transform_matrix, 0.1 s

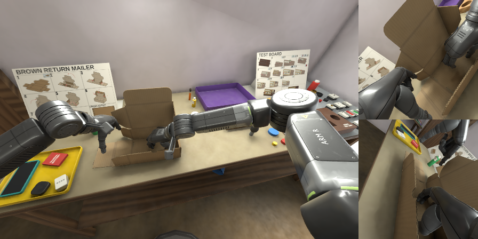R 485 -27 18, 15 -6 -99, 51 86 3, 49, tips 14 19 123, 23 83 125, 6 83 125, -10 40 65, -21 39 58. L 503 153 114, 1 4 -100, -92 40 0, 70, tips 15 12 123, 15 -102 125, 6 -44 75, -10 -40 66, -21 -39 60. Base. Camera 113 -19 540, 70 -18 -69, -23 -97 2
right matrix: -0.847 0.512 0.146 0.485 0.509 0.859 -0.058 -0.027 -0.155 0.025 -0.988 0.018; gripper: 0.049; thumb: 0.014 0.019 0.123; index: 0.023 0.083 0.125; middle: 0.006 0.083 0.125; ring: -0.010 0.040 0.065; little: -0.021 0.039 0.058
left matrix: -0.396 -0.918 0.015 0.503 -0.917 0.396 0.038 0.153 -0.041 0.001 -0.999 0.114; gripper: 0.070; thumb: 0.015 0.012 0.123; index: 0.015 -0.102 0.125; middle: 0.006 -0.044 0.075; ring: -0.010 -0.040 0.066; little: -0.021 -0.039 0.060
base: 0.000 0.000 0.000

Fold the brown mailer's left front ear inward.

right matrix: -0.845 0.517 0.134 0.483 0.511 0.856 -0.082 -0.033 -0.157 -0.001 -0.988 0.002; gripper: 0.057; thumb: 0.015 0.010 0.124; index: 0.023 0.083 0.126
left matrix: -0.547 -0.835 0.049 0.470 -0.831 0.550 0.089 0.167 -0.101 0.008 -0.995 0.109; index: 0.015 -0.106 0.123
